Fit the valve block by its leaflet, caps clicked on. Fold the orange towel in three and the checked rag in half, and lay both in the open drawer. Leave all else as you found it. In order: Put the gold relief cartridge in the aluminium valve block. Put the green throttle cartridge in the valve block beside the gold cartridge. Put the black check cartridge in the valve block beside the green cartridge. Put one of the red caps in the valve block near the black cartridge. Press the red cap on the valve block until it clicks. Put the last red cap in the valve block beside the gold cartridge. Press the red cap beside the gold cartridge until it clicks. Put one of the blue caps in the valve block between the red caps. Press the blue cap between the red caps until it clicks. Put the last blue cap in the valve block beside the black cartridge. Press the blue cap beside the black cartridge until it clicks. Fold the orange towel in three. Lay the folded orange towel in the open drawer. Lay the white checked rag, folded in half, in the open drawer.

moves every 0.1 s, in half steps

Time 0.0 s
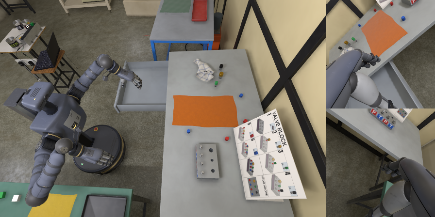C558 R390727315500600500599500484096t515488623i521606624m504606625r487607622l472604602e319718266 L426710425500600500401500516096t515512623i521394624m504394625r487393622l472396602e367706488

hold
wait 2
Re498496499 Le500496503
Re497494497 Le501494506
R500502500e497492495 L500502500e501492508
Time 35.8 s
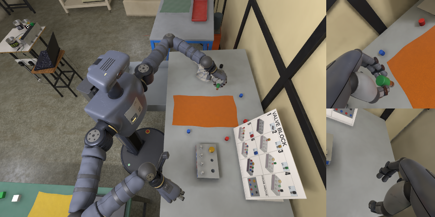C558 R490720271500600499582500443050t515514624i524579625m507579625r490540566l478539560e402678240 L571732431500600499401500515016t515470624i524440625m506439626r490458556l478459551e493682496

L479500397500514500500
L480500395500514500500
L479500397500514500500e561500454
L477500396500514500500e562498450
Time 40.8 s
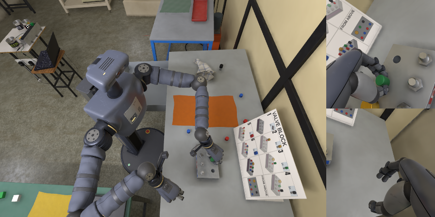C558 R489720271500600499582499443050t515514624i524579625m507579625r490540566l478539560e402678240 L546752313501600499424502564014t514470624i525441625m508439625r490457556l478459551e534695410

L501502498t503474491i497511496m498513495
L503500497t501491498i499504499m499505499e501490496
Lt500501500i500499500m500499500
Lt500502500i500498500m500498500
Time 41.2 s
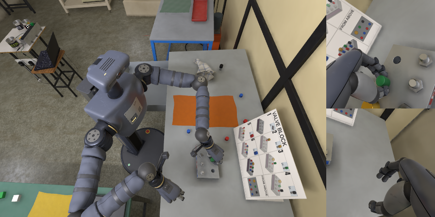C558 R489720271500600499582500443050t515514624i524579625m507579625r490540566l478539560e402678240 L547752313500600500424500564017t514472625i525441625m508439626r490457556l478459551e534694409

Lt500502499i500497499m501496499
Lt500503500i500496500m501496500
Lt501505500i500492501m500494500r500500503l501501504
Lt501504500m498495500r500501504l501501503
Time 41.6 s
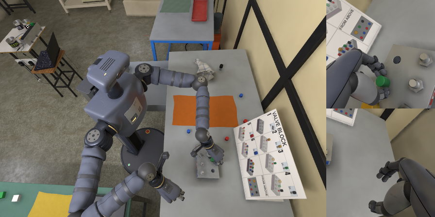C558 R490720271500600499582500443050t515514624i524579625m507579625r490540566l478539560e402678240 L547752313500600500424500564028t514476624i525434625m508433625r490457558l478459553e534694409

Lt501501500r500502507l501502506
Li499498500l500500503
L499492502t500502500i499495500m499496500r500500503l500500503
L499454507t500503500m500496500r500500502l500500502
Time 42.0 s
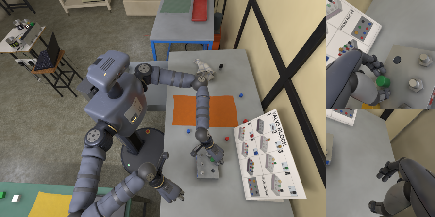C558 R490720271500600499582500443050t515514624i524579625m507579625r490540566l478539560e402678240 L547751313500600500424500564034t515478624i524429626m506429625r490459563l478460557e534694410

L502418520i500496500r500500502
L511432553500494500500t500507500i500493500m500493500
L522468590502488501500l501500501e508480582
L528492608502486501500i500496500r500501501e504488596
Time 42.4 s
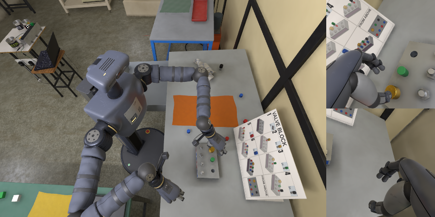C558 R489720271500600500582500443050t515514624i524579625m507579625r490540566l478539560e402678240 L550739327500600500420500560048t515484624i524422626m506422625r490459565l479461559e535688420

L528500611500486500500m500499500e497492601
L529502609500486500500e490496600
L528500608500486500500e483498600
L528502608502486501500e477500597
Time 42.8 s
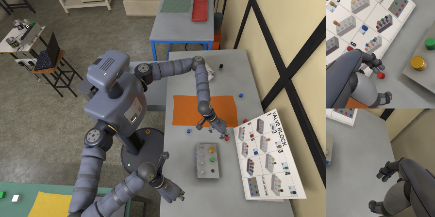C558 R490720271500600500582500443050t515514624i524579625m507579625r490540566l478539560e402678240 L556739350501600499414501551049t515485624i524421626m506421625r490460566l479460559e533687442

L528502608502486501500e472494591
L528502608500486500500
L528502608500486500500
L526502610502486501500
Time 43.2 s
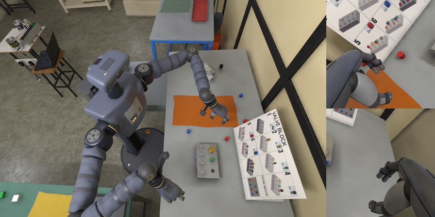C558 R490720271500600500582500443050t515514624i524579625m507579625r490540566l478539560e402678240 L562740374500600500409501542049t515485624i524421626m506421625r490460566l479460559e526686462

L528500608502486501500
L528500608500486500500
L528502608500486500500
L528502608500486500500
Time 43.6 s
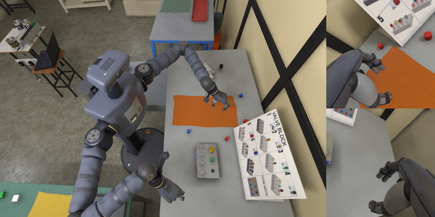C558 R490720271500600500582500443050t515514624i524579625m507579625r490540566l478539560e402678240 L568740398500600500405500532049t515485624i524421626m506421625r490460566l479460559e514685479

L528502608500486500500
L529502609500486500500
L529502609502486501500
L528502608502486501500
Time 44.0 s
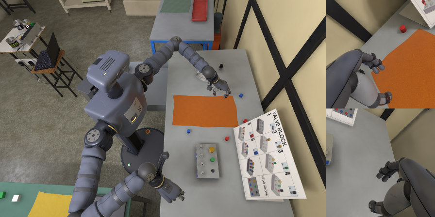C558 R490720271500600499582500443050t515514624i524579625m507579625r490540566l478539560e402678240 L574740421500600500402500522049t515485624i524421626m506421625r490460566l479460559e502684490

L528500608500486500500
L528500608500486500500
L526502610500486500500
L528502608501486498500
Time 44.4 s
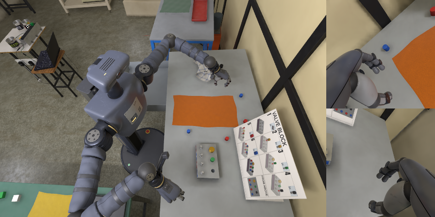C558 R490720271500600499582500443050t515514624i524579625m507579625r490540566l478539560e402678240 L579741442500600499401500513049t515485624i524421626m506421625r490460566l479460559e493682496

L528500608501484498500
L528500608500484500500
L528502608500486500500e485502509
L528502608500486500500e492504506
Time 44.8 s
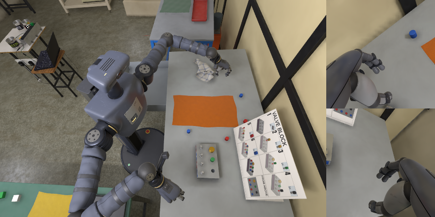C558 R489720271500600499582500443050t515514624i524579625m507579625r490540566l478539560e402679240 L586741469500600500400500501049t515485624i524421626m506421625r490460566l479460559e488681498

L528502608500486500500e497502503
L528500608501486498500e504500501
L528504608501486498500
L526512601501488498500
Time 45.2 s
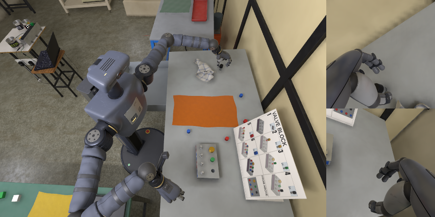C558 R490720271500600499582500443050t515514624i524579625m507579625r490540566l478539560e402679240 L592742492500600499400500490049t515485624i524421626m506421625r490460566l479460559e489682498

L521518587
L515514551
L506506518500498500500
L500500500
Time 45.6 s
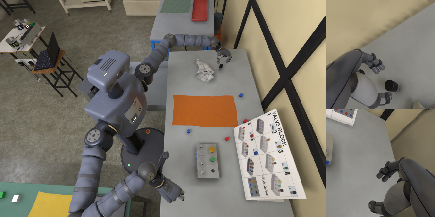C558 R490720271500600499582500443050t515514624i524579625m507579625r490540566l478539560e402679240 L595744502500600499401500488049t515485624i524421626m506421625r490460566l479460559e492683496

hold
hold
hold
L499526504t500495500i500505500m500505500
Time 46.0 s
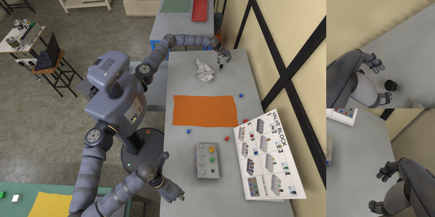C558 R490720271500600499582500443050t515514624i524579625m507579625r490540566l478539560e402679240 L595744501500600499401500488049t515485624i524421626m506421625r490460566l479460559e492683497

L498550509
L498556506t500499500i500501500m500501500
L500546503t501495500i500502500m500502500r500500499
L500528500t500498500r500499500
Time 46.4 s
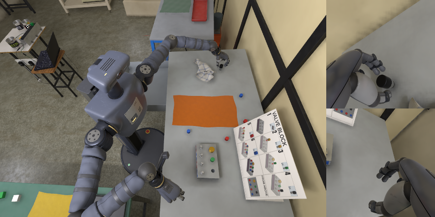C558 R490720271500600499582500443050t515514624i524579625m507579625r490540566l478539560e402679240 L594756503500600499401500488040t515480624i524425626m506425625r490460566l479460559e494684495

Lt501497500i500503500
Lt500501500i500501500r500500501
Lt500497500i500505500m500504500
Lt500496500i500506500m500505500
Li500506500m500505500
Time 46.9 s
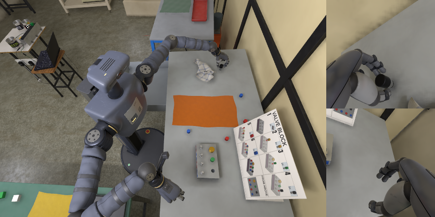C558 R490720271500600499582500443050t515514624i524579625m507579625r490540566l478539560e402679240 L594756503500600499401500488032t515477624i524431626m506430625r490460566l479460559e494684495

Lt500496500i500506500m500505500
Lt500496500i500506500m500505500
Lt500496500i500506500m500505500
Lt500501500m500505500
